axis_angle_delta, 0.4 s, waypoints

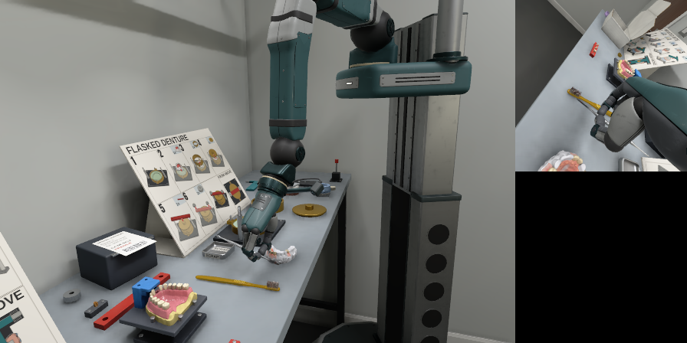R 423 366 36, 9 -5 -100, 62 78 2, 0, tips 18 38 106, 19 53 108, 7 45 63. Base. Camera 437 1002 364, -3 -98 -22, -100 4 -4

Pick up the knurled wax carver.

position: -1.1 -1.1 2.2; rotation: -0.30 -0.56 0.77 30.5; gripper: 0.0; thumb: 0.1 1.0 -0.5; index: 0.3 -1.1 -0.7; middle: 0.0 0.0 0.1
base: 0.0 0.0 0.0
